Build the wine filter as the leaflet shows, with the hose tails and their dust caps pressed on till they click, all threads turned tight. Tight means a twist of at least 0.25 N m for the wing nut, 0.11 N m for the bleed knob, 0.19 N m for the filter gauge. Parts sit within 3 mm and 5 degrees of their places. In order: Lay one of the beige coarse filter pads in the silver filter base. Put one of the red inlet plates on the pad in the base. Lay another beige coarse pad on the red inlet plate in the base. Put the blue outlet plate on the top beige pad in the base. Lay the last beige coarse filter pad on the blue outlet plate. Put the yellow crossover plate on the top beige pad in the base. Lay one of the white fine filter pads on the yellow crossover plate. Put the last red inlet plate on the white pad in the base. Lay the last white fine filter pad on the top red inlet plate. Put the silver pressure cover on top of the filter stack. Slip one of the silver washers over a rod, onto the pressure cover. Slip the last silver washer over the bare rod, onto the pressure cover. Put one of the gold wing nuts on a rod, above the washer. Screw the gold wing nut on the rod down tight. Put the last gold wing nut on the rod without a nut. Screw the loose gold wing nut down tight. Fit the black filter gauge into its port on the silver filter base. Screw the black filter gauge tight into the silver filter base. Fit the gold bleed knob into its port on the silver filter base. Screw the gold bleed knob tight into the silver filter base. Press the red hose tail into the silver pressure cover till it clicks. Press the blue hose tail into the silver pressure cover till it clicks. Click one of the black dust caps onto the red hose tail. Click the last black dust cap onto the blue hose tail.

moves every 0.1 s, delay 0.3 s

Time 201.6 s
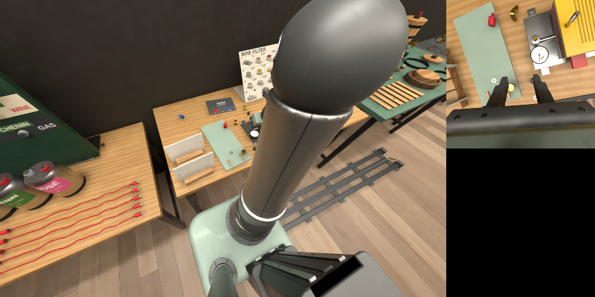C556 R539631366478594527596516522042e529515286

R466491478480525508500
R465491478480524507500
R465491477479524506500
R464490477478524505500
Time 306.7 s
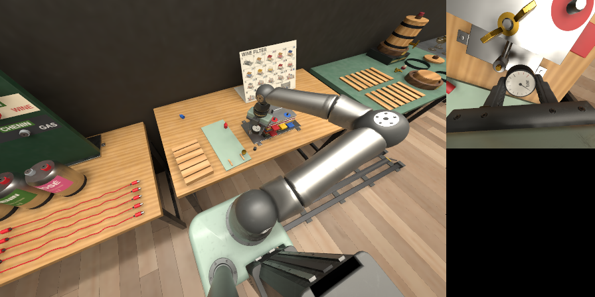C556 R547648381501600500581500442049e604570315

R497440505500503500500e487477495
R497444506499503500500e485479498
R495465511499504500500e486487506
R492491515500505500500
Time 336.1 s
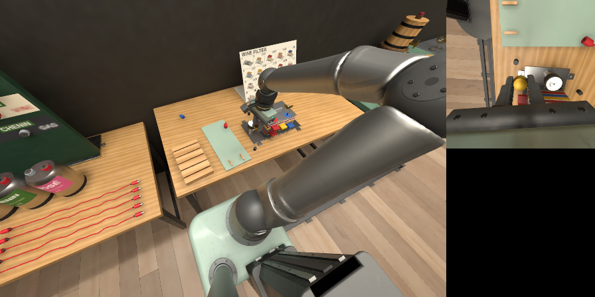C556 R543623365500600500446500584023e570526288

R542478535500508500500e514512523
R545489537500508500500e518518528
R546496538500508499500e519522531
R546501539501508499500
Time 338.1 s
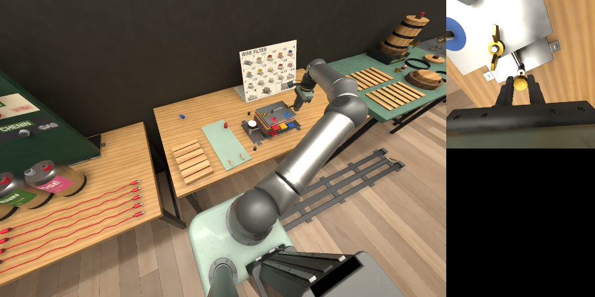C556 R609646421500600500492500600023e593574333

hold
R499502500500500499500
R499505500501500498500
R499506500
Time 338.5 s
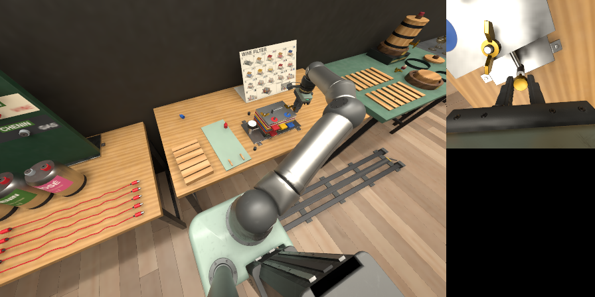C556 R609649421500600500492500600023e593575333

R500506499500500499500
R500505500
hold
hold
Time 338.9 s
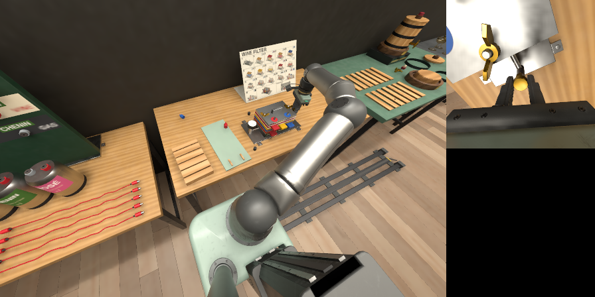C556 R609651421502600501492500600023e593575333

R500501500500522500500
R500501500500544500500
R500501500500550500500e498500503
R500501500500550500500
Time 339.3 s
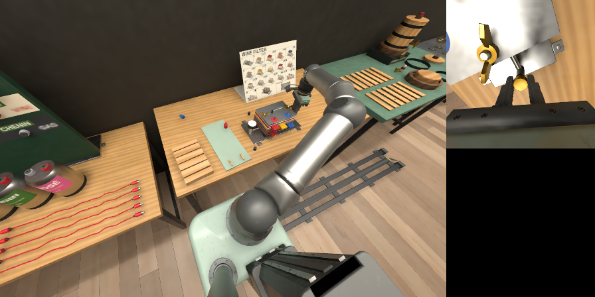C556 R609652421502600500492500600023e593575333

R500501500500551500500e501504501
R500501500500551500500
R500501500501551500500
R500501500501548500500
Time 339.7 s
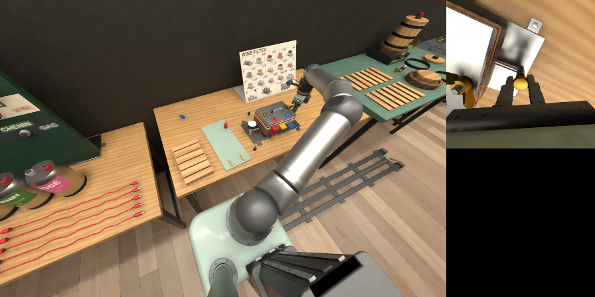C556 R609652421502600498567500574023e592575335

R500501500500529500500
R500501500500510500500
hold
hold
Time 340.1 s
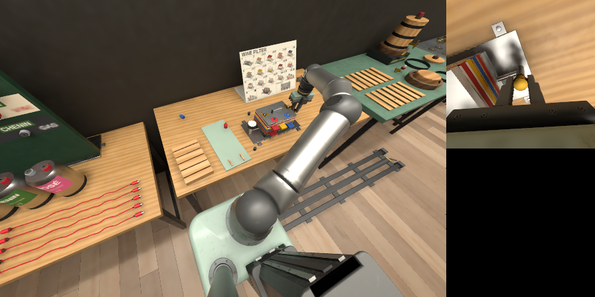C556 R609652421500600498599500511023e591574335

R500501500500499500510
hold
hold
hold
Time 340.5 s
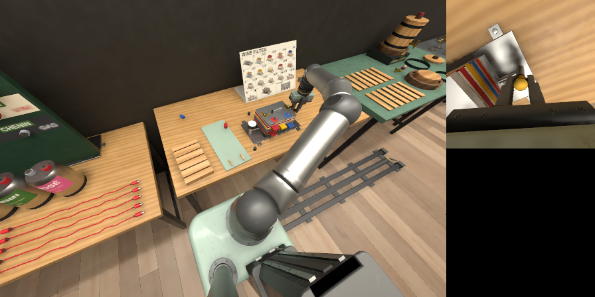C556 R609652421500600498600500507024e590574335

R500499501500496500500
R500499501500476500500
R500500500500455500500
R500501499500447500500
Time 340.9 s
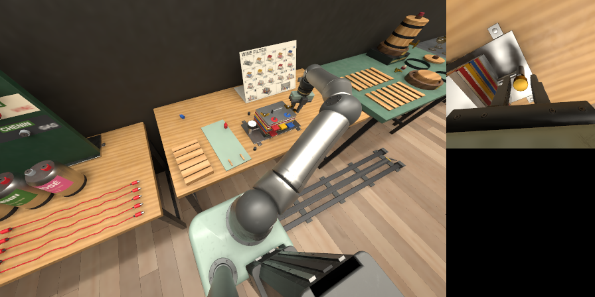C556 R609652421500600498600500508033e590574335

R500500500500446500500
R500500500500445500500
R500500500500445500500
R500500500500445500500
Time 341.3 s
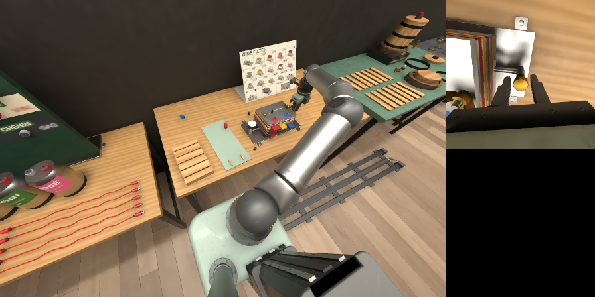C556 R609652421501600499580500560033e592576334

R500500500500445499500
R501500499500445499500
R500500499499445500500
R499500500499445500500
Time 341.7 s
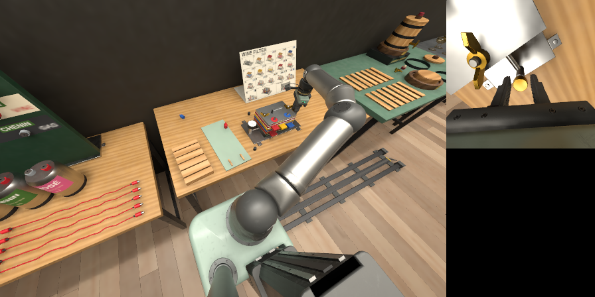C556 R609652421502600500497500600033e595579332

R500500501500445500500
R501501500500446500500
R500501500500445500500
R500500500500445500500
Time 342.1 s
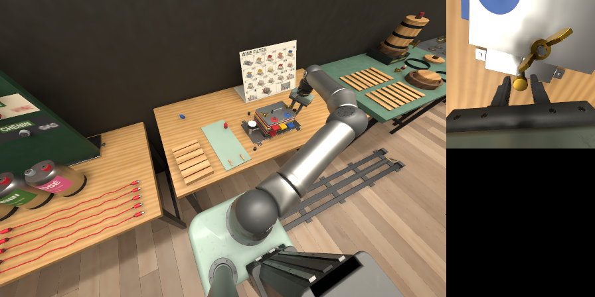C556 R609652421502600502423500564033e598582331

R500500500500445500500
R500500500500445500500e500503501
R500500500500445499500e498498502
R500500501500445499500
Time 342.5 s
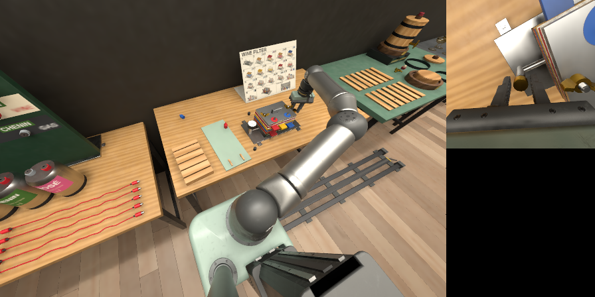C556 R609652421500600502401500485033e600585330

R500500500500445500500
R500500500499445500500e497500504
R500500500500445500500
R499500501500445500500
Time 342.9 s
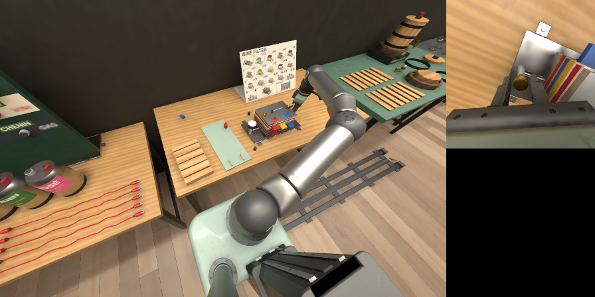C556 R609652421499600502446501416033e600586330

R501501500500445500500e497498502
R500499500500445500500
R500499500500445499500
R500501500500445500500
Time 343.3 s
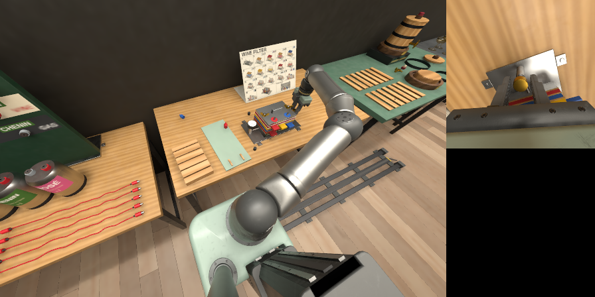C556 R609652421498600500517500401033e600588332

R499500500500449500500
R500500500500469500500
R500500500500490500467
hold
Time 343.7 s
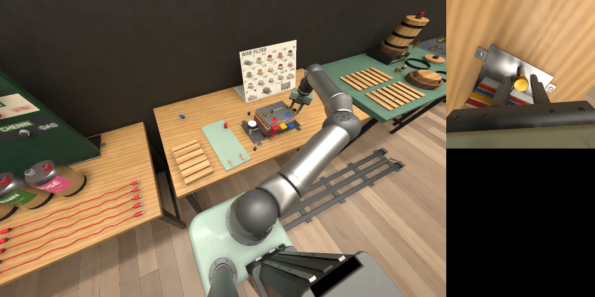C556 R609652421499600498590500456033e599588332

hold
hold
R500500500500504500500
R500500500500523500500
R500500500500544500500
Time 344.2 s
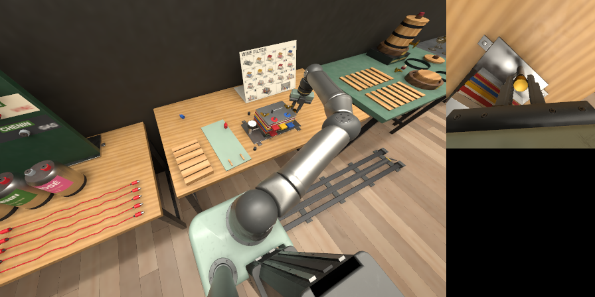C556 R609652421500600498596500473023e599589332

R500500500500553500500
R500500500500555500500
R500500500500555500500
R500500500500555500500e497489498
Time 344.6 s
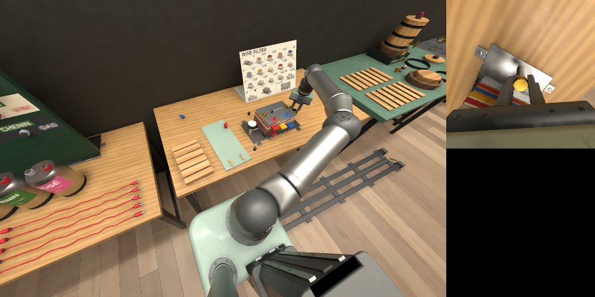C556 R609652421499600498581500441023e599588332

R500500500500555500500
R500500500500555500500
R500500500500555500500
R500500500500555500500
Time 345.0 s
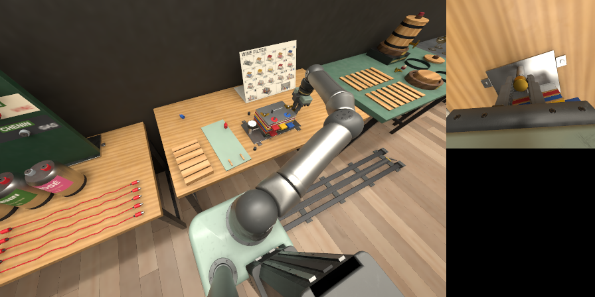C556 R609652421498600500520500402023e598585332

R500500501500555500500
R500500501500555500500
R500500501500555499500
R500500501500555500500
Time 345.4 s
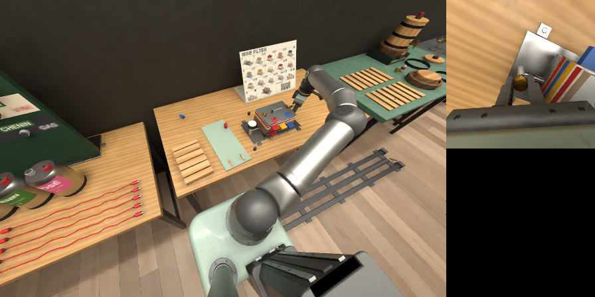C556 R609652421498600501432500427023e597581331

R500500501501555500500
R500500501501555499500e491488503
R500500501500555500500e494494503
R501500501500555500500
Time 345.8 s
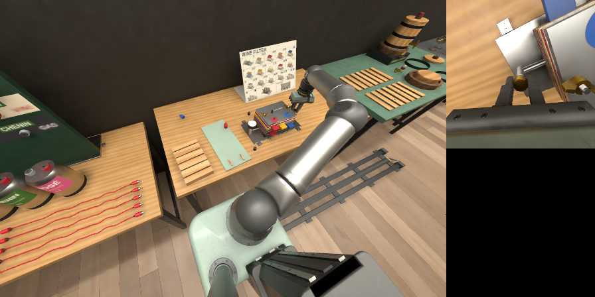C556 R609652421500600502400500503023e595577332

R501500500500555500500e499501501
R501500500500555500500
R501500500500555500500e499501502
R501500500500555499500e500502501
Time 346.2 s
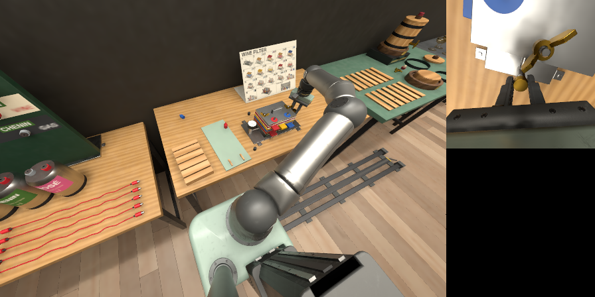C556 R609652421501600501436500577023e592574333

R501500500500555500500e500503502
R501500500500555500500e500503502
R501500500500555499500
R501500500500555500500
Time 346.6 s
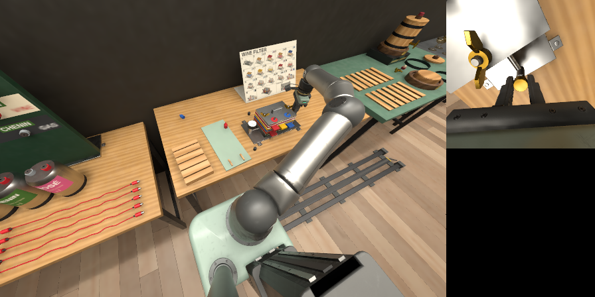C556 R609652421502600500515500599023e592575334

R501500500500555500500
R501500500500551500500
R500500500500532500500
hold
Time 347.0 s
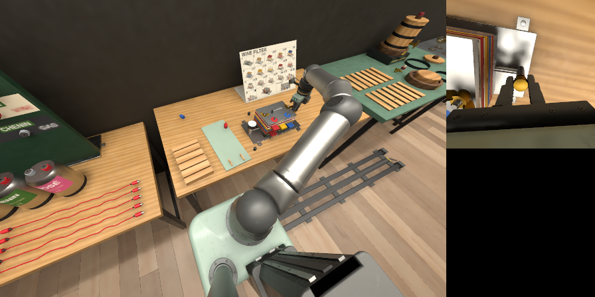C556 R609652421501600499584500554023e591575335

hold
hold
R500500500500500500510
hold
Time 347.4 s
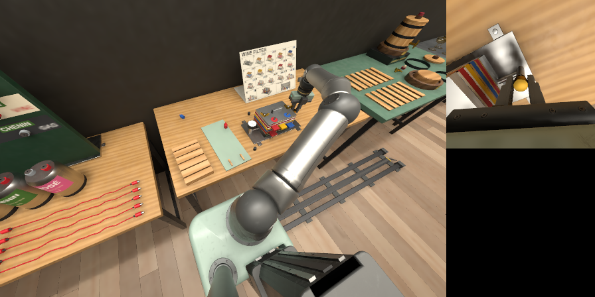C556 R609652421500600498600500508023e589574336

hold
hold
R500500499500487500500
R500500499500465500500
R500500500500450500500
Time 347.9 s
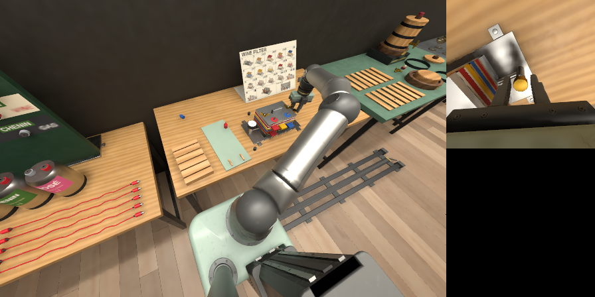C556 R609652421500600498600500508033e589574336

R500500501500446500500
R500501500500445500500
R500501500500445500500
R500500500500445500500
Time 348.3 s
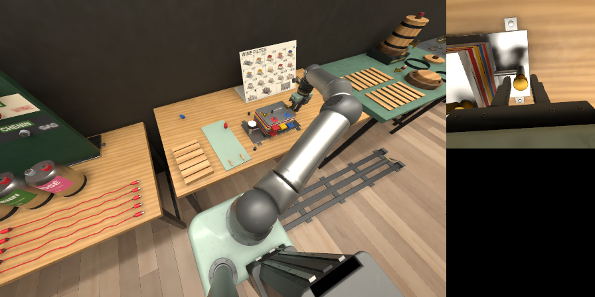C556 R609652421501600498591500542033e591575335

R500500500500445500500
R500500500500445500500
R500500500500445499500
R500500500500445499500
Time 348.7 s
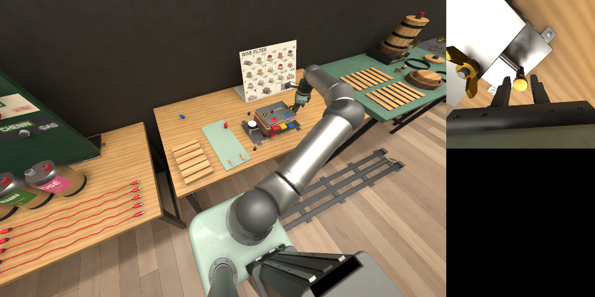C556 R609653421502600500529500596033e594578333

R500500500499445500500
R500500500499445500500
R500500500500445500500
R500500499500445500500
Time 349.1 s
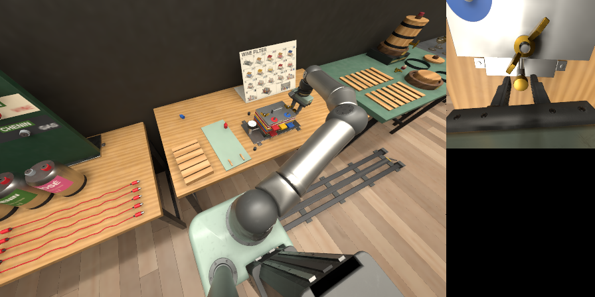C556 R609653421502600502438500579033e597580331

R500500500500445500500
R500501501500445500500
R500500500500445500500
R500500500500446500500e498499503
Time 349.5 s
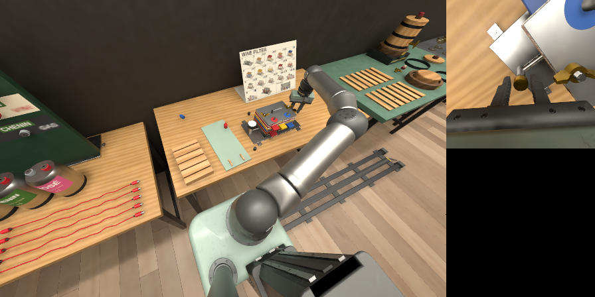C556 R609652421500600502400500506033e600584330

R500500500500445500500
R500500500500445499500
R500501500500445499500e499502502
R500500500500445500500e497497502
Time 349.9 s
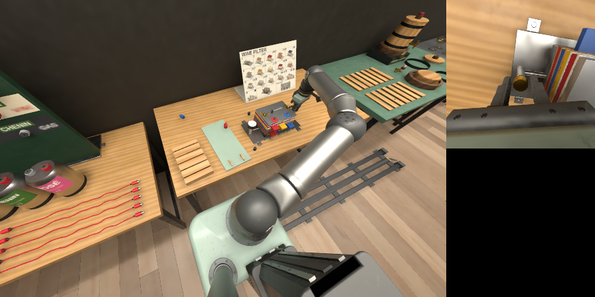C556 R609653421498600502429500429033e600586330

R500499500500445500500
R500500500500445500500
R500501501500445500500e497499503
R500500500500445500500
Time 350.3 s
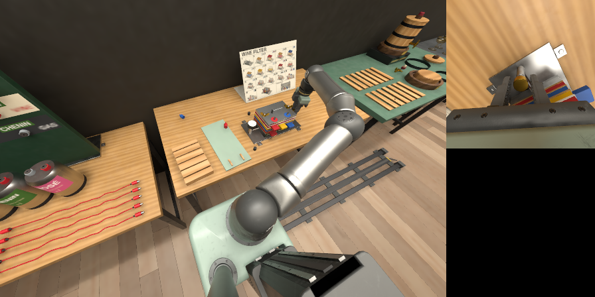C556 R609652421498600500506500400033e600586331

R500499500500445499500
R500500500500458500500
R500500500500480500500
R501500500500495500467
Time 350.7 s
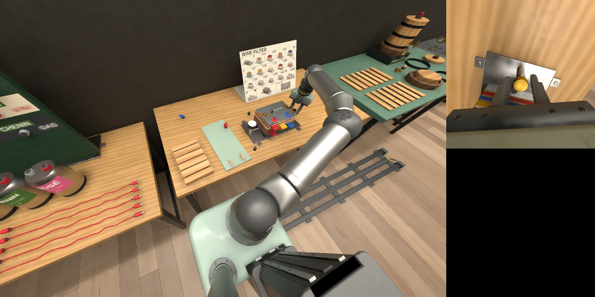C556 R609652421499600499579500439033e599587332

R500500500
hold
hold
R500500500500513500500
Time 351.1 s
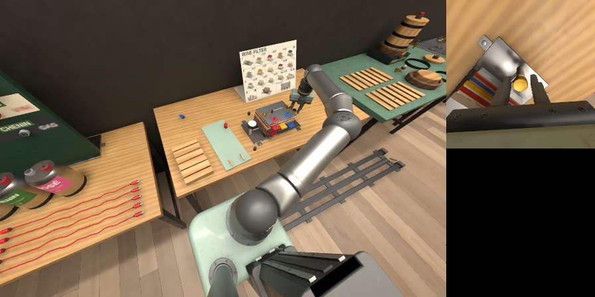C556 R609652421500600498596500474032e599588332

R500500500500536500500
R500500500500550500500
R500500500500554500500
R500500500500555500500
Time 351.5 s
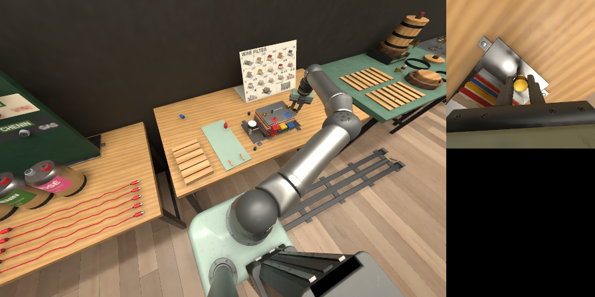C556 R609652421499600498594500466023e599588332

R500500500500555500500
R500500500500555500500e497489499
R500500500500555500500
R500500500500555500500
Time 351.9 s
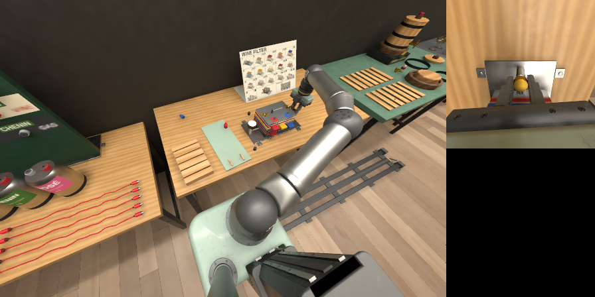C556 R609652421498600499540500408023e599586332

R500500500500555500500
R500500500500555500500
R500500500500555500500
R500500500500555500500
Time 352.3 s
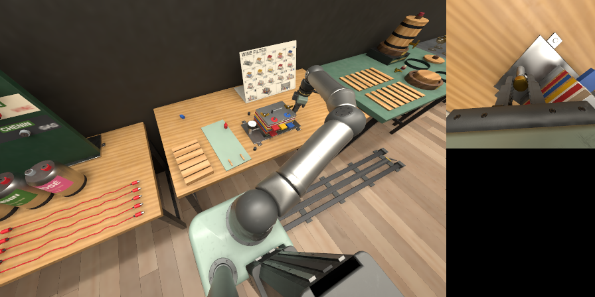C556 R609653421498600501468500405023e597582332

R500500501500555500500
R500500501500555500500e491489503
R500500500501555500500
R500500500500555500500e497497501
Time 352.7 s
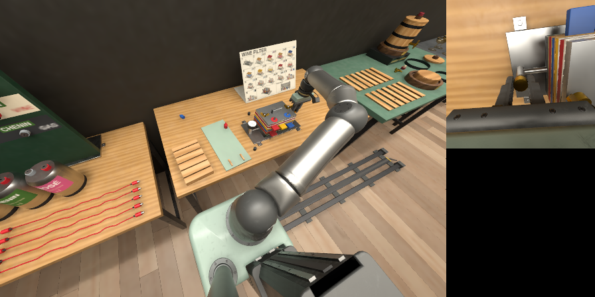C556 R609653421499600502408500461023e596578332

R500500500500555500500
R501500500500555500500e500502501
R501500500500555500500
R501500500500555500500e500502502
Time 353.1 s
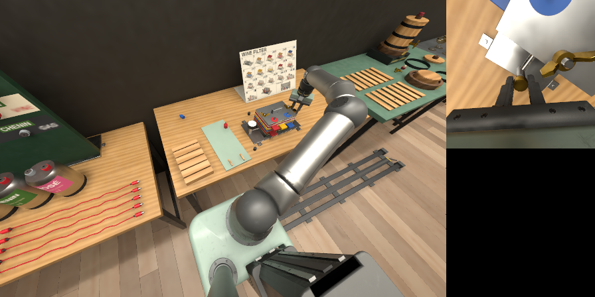C556 R609653421501600502415500553023e593574333

R501500500500555500500
R501501500500555500500e499502502
R501501500500555499500
R501501500500555500500e500503500
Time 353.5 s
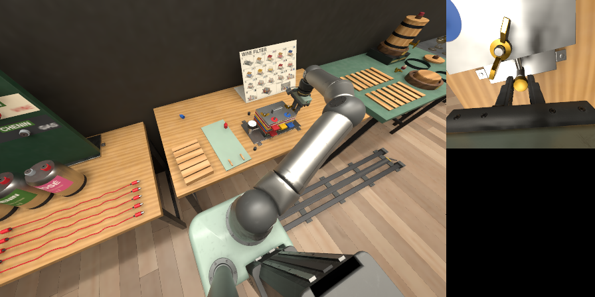C556 R609653421502600500473500596023e593575334

R500501500500555500500
R501501500500556500500
R500501500500555500500
R500501500500542500500
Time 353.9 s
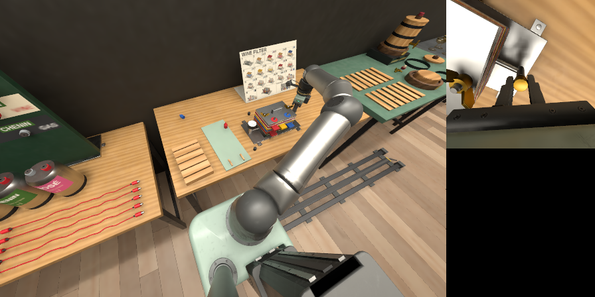C556 R609653421501600499563500578023e592575335

R500501500500520500500
hold
hold
R500500500500500500510
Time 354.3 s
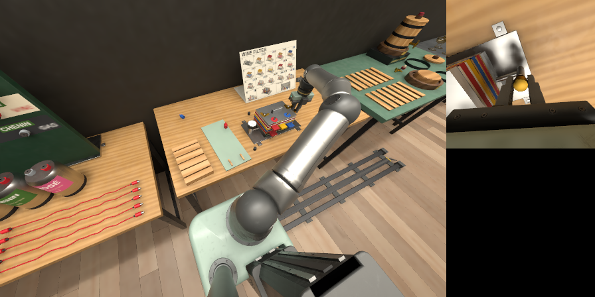C556 R609653421500600498599500512023e590574336

hold
R500500500500499500500
hold
R500500500500496500500
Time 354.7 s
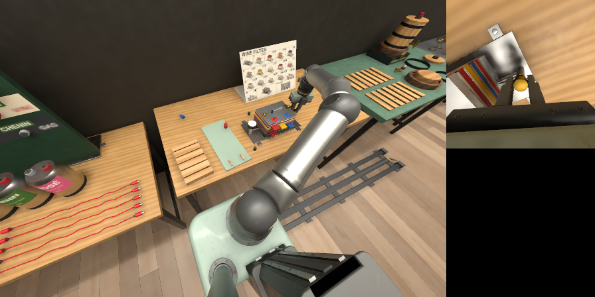C556 R609653421500600498600500507023e590574336

R500500500500476500500
R500500500500455500500
R500500500500447500500
R500500500500446499500
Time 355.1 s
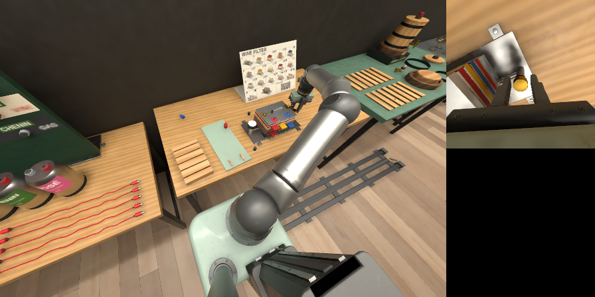C556 R609653421500600498600500508033e590574336

R500501500500445499500
R500500500500445500500
R500500500499445500500
R500500499499445500500
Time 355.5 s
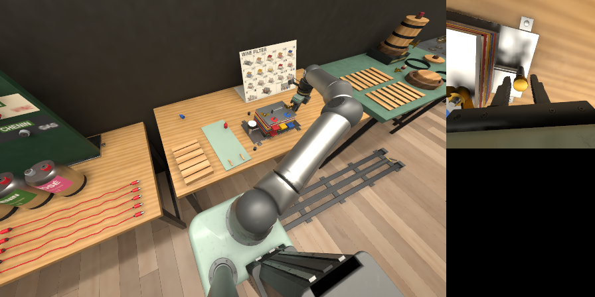C556 R609653421501600499573500568033e592576334

R500500500500445500500
R501500500500445500500
R500501500500445500500
R499501500500445500500
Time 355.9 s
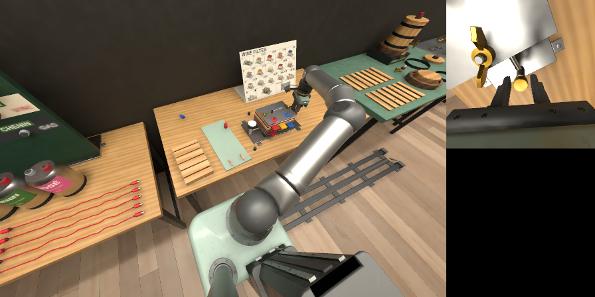C556 R609653421502600500486500599033e596579332

R500500499500445500500
R500500500499445500500
R500500501499446500500
R500500501500446500500
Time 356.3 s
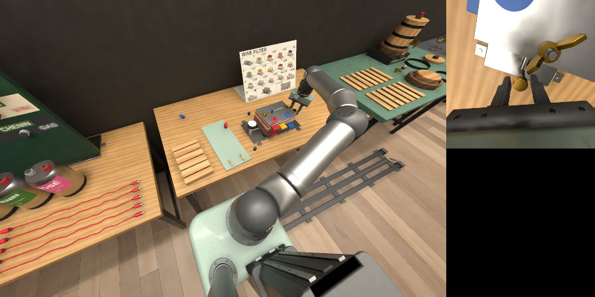C556 R609653421501600502417500556033e599582331

R500500500500445500500
R500500500500445500500e499500500
R500501500500445500500
R500499500500445499500
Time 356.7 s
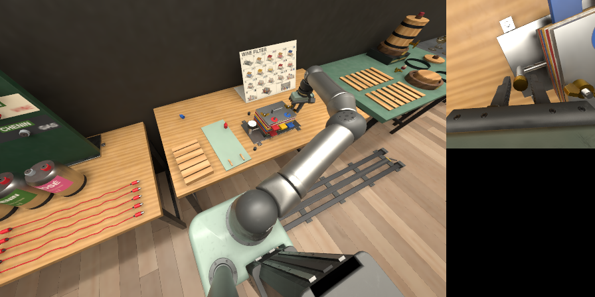C556 R609653421499600502403500475033e600586330

R501500500500445500500e498500502
R500500500500445500500
R499500500500445500500
R500501500500445500500e499501502
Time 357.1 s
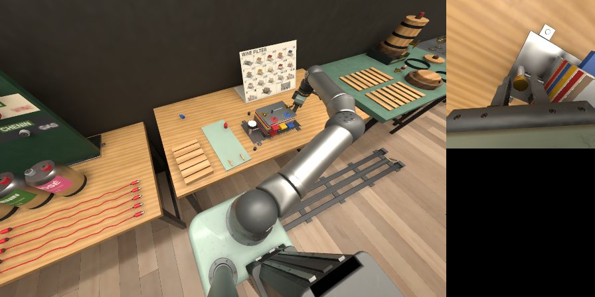C556 R609653421499600501455500411033e600587331

R500500501500445500500e496495502
R500499500500445500500
R500500500500445500500
R501500500500449500500
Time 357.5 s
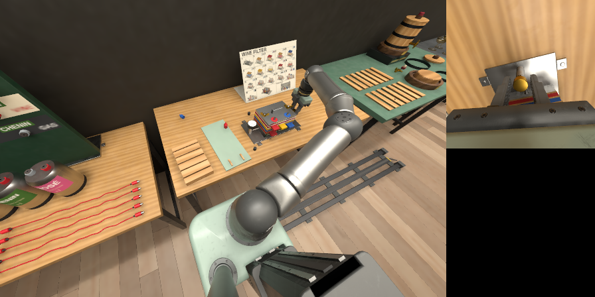C556 R609653421498600499537500407033e599588332

R500500500500468500500
R500500500500489500467
hold
hold
